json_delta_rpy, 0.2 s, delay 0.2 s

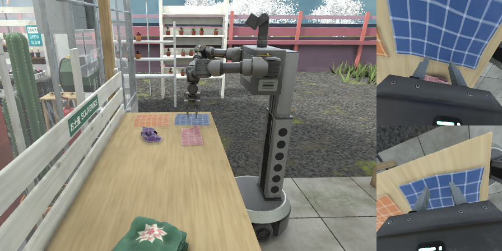R 463 -276 860, -1 0 -100, -100 9 1, 49. L 485 -55 861, 0 0 -100, -100 9 0, 49. Base. Camera 604 1750 1486, -5 -93 -36, -100 5 0

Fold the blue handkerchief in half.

{"right": {"position": {"x": 0.0, "y": 0.1, "z": -13.0}}, "left": {"position": {"x": 0.4, "y": 0.3, "z": -13.4}, "rotation": {"roll": -0.2, "pitch": -0.4, "yaw": -0.4}}}
